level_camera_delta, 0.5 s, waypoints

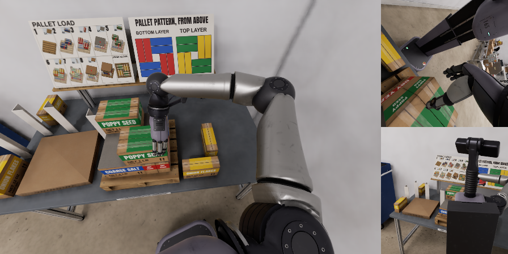R -105 460 286, -24 96 15, 15 19 -97, 74, tips 13 -4 104, 17 83 106, 3 83 106, -10 83 102. Base. Head -23 53. Camera 787, 0 80 60, 100 0 0

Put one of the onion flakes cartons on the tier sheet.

R640616512483506475501t500500500i500501500m500501500r500500500 B500500500
